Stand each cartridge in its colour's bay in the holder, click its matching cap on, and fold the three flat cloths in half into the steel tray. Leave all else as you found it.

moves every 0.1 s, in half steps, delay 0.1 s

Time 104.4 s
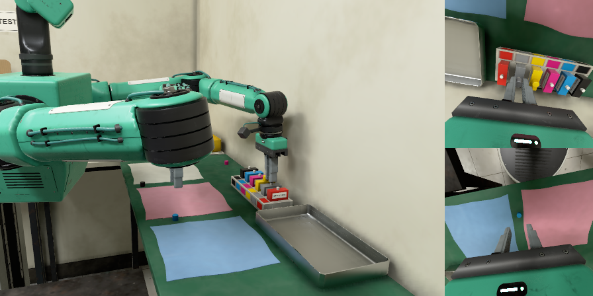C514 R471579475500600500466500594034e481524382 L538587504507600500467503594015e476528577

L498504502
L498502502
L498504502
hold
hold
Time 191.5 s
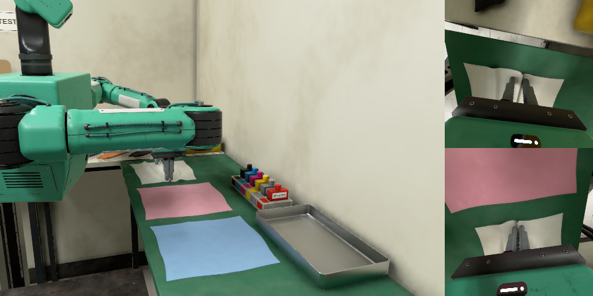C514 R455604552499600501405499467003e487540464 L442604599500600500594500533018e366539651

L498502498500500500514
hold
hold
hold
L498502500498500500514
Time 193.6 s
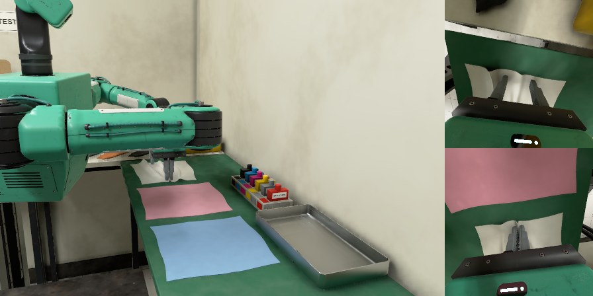C514 R455604552499600500405499467003e487540464 L441603599501600500594499533052e364539651

L487498494500500500500e490506498
L489502494
L494504497
L498504498
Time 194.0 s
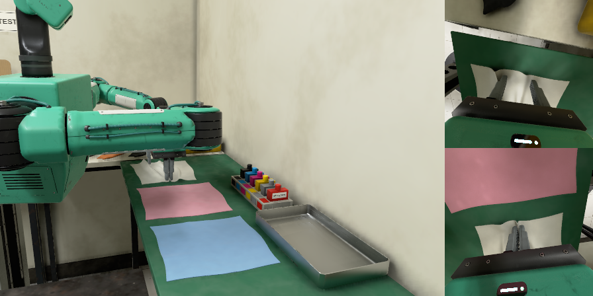C514 R455604552499600500405499467003e487540464 L439604598501600500594499533052e362540650

L498506498
L498504498
L498504498
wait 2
L500504500500500500494
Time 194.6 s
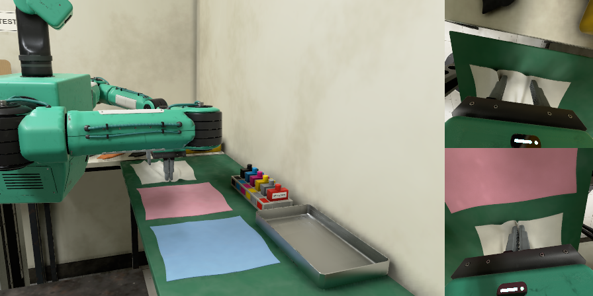C514 R455604552499600501405499467003e487540464 L439604598501600500594499533052e363540650

L500504500500500500490
L502504500500500498491
L502504500500500498490
L504504501
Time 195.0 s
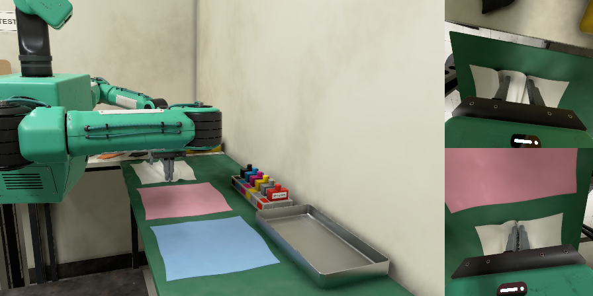C514 R455604552499600501405499467003e487540464 L439604598501600500594499533033e363540650

L504504501500500498492
L504504501
hold
L504504501
hold
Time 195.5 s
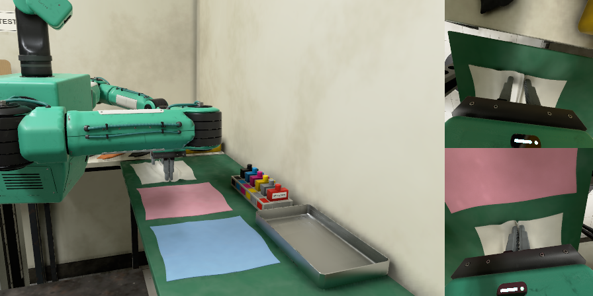C514 R455604552499600501405499467003e487540464 L440604598501600500594499533026e363540651

hold
hold
L502504500500500498494
L504504501
hold
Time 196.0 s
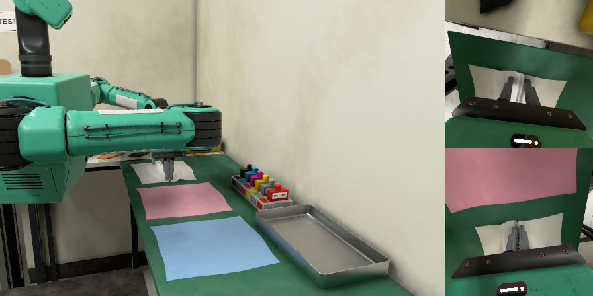C514 R455604552499600501405499467003e487540464 L440604598501600500594499533020e364540651

hold
L502504498500500498492
L504504501
L504504501500500500495
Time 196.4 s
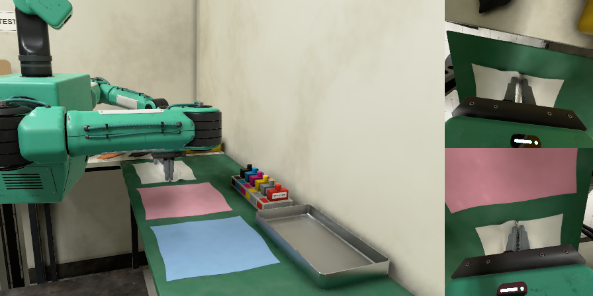C514 R455604552499600501405499467003e487540464 L440604599501600500594499533013e364540651

hold
L502504498500500498495
L504504499
hold
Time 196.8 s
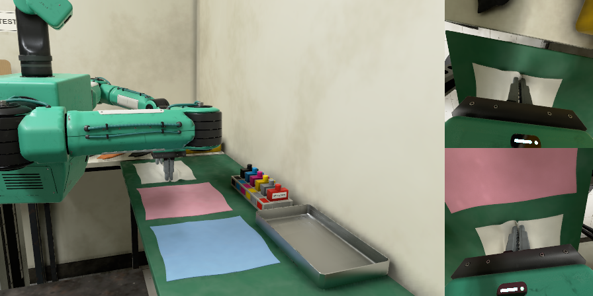C514 R455604552499600501405499467003e487540464 L441604599501600500594499533003e364540651

hold
R500496498 L502498498
R498488498 L502490498
R498474498500500498500 L500474498500500500500
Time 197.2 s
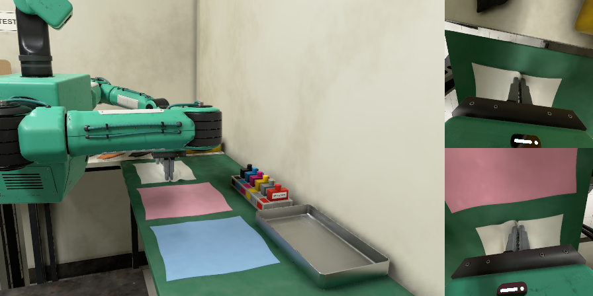C514 R455603552499600500405499467003e487540464 L441604599501600500594499533003e364540651

R496460497 L496460497
R498454500e497468506 L496454497
R498454500e497472506 L498454498500500502500
R498454500e500476502 L498454498e506502501
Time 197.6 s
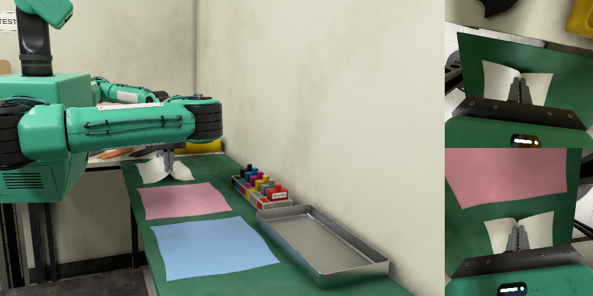C514 R454593552500600500405500467003e487534464 L441594599500600500594500533003e364539651

R498452500 L498452498e506506501
R500444500 L498446498e508502501
R498440498 L498440498e512498502
R498438498 L498438498
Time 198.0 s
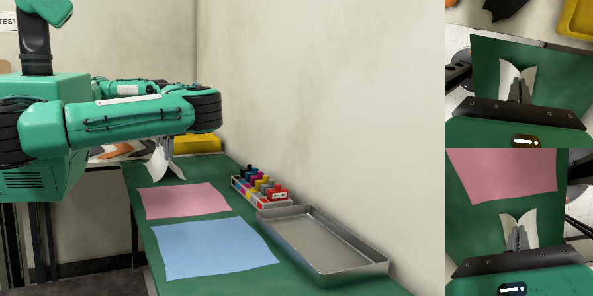C514 R455582553500600501405500467003e486528464 L441583598500600500594500533003e365539651

R498438498 L499438496502500500500
R498440498 L499440496
R498444498 L498446498
R498458498 L498458498
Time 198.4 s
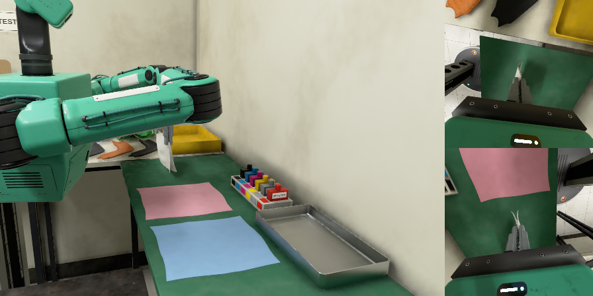C514 R455570552500600501406500467003e485522464 L441570598500600500594500533003e369538651

R498472498 L498472498
R498486498
hold
L498498498
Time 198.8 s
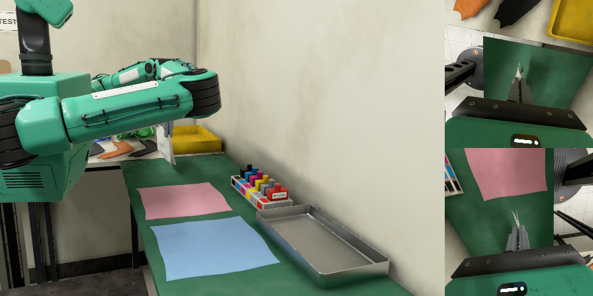C514 R455566552500600500405500467003e485520464 L441567598500600500594500533003e370538651

hold
hold
hold
hold
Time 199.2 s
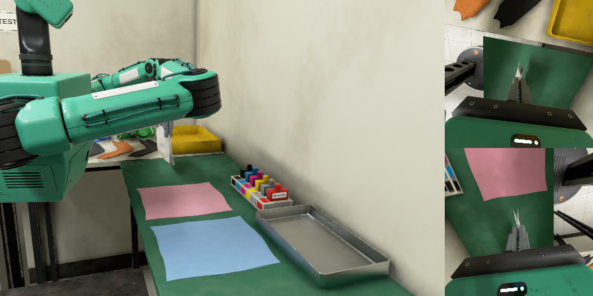C514 R455566552500600500405500467003e485520464 L441567598500600500594500533003e370538651

hold
hold
hold
hold
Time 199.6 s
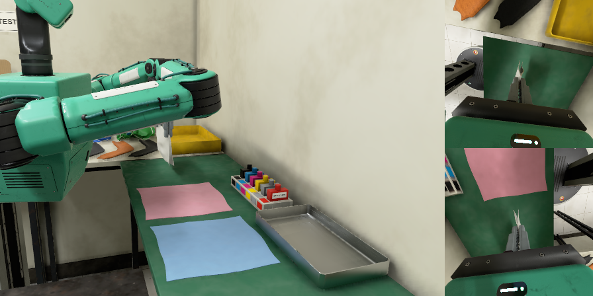C514 R455566552500600500405500467003e485520464 L441567598500600500594500533003e370538651

R501498492 L501498492
R504498484500500498500 L504498484
R510498471 L510498471
R517498458500500498500 L514498460500500498500
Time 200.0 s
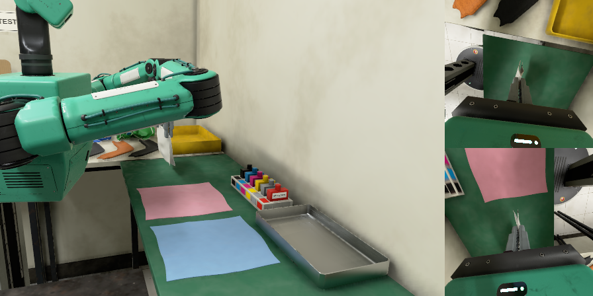C514 R456566549501600501405501467003e486520461 L443567595500600500594500533003e374537652

R521498444500498498500 L521498444501500496500
R526496433501498496500e518496434 L527498431501500496500
R532496422501500496500e518494424 L532498422503500496500e597470490
R535496416501500496500e515498417 L535498416503500496500e608464484
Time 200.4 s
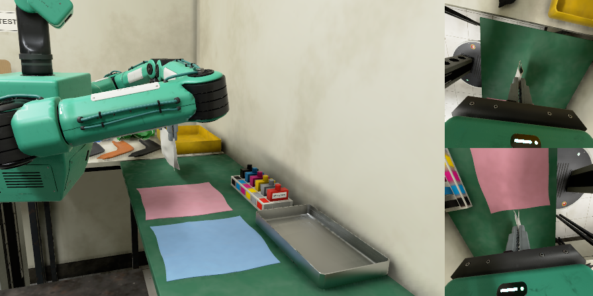C514 R462566536503600501406503467003e490519446 L449567581502600501594497533003e391532651

R535496414501500496500 L535496414501500494500
R533496414501500496500 L535496414
R533498414501500496500 L533498416501500496500
R535498414501500496500 L535498414501500494500
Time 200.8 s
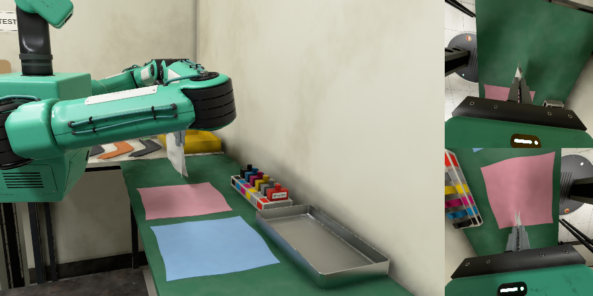C514 R471565515506600503406507467003e492521427 L458567560506600503594494533003e416525644

R535496414501500496500 L535498414501500494500
R533496414499500496500 L535498414501500496500e598472438
R533498414499500496500 L533498414501500496500
R535498414501500496500e480506406 L535496414501500494500
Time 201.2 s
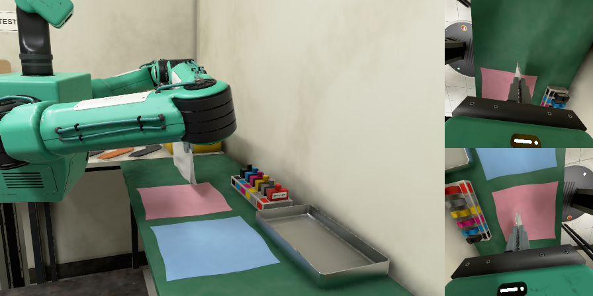C514 R480565497509600503406510467003e490523407 L466567542508600503594491533003e438519631

R535496414501500496500 L535498414501500494500
R535496414501500494500 L535498414501500494500
R533498414501500494500 L535498414501500494500
R535496414501500496500 L535496414501500494500e561482420
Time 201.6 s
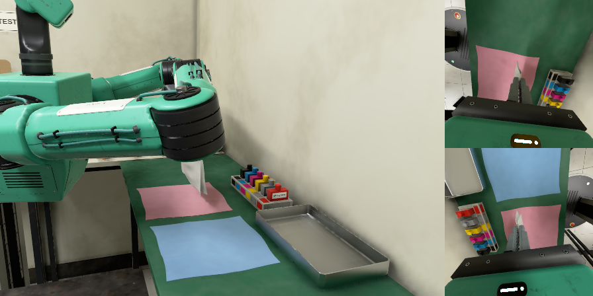C514 R487565481512599504406513467003e484525386 L473567525511599504594488533003e455516614

R535496414501500496500 L535496416
R535496416501500496500 L533496416501500496500
R535496416501500494500 L533498416501500494500
R535498416501500494500e448508429 L535500416501500494500
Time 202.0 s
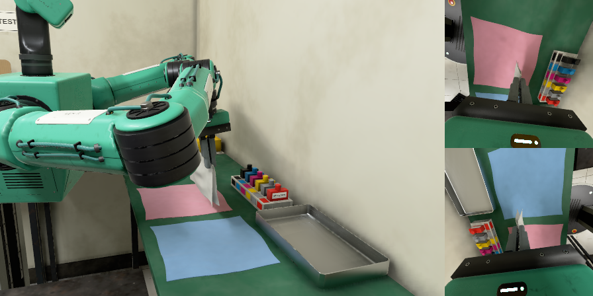C514 R495564462515599505407516467003e474528369 L481566507514599506593485533003e466513596

R537498419501500494500 L539498419501500494500
R542496423501500494500 L542498422501500494500
R549496431501500494500 L549498429501500492500e522490422
R556498436501500492500 L556498436501500492500
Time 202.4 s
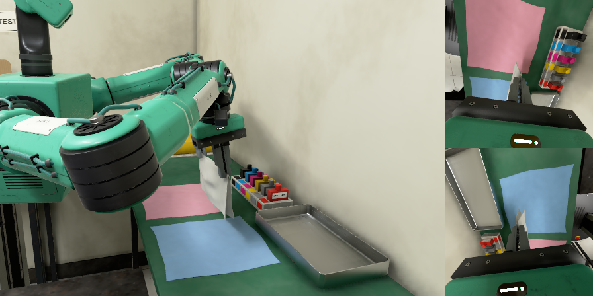C514 R505564445519598506408520467003e463530356 L491567489518598507593481533003e473511578

R563498445502500490500 L563498443502500490500
R566496451502500490500 L568500452502500490500
R571498460503500490500 L573498461502500488500
R574498469504500488500 L576498469502502488500
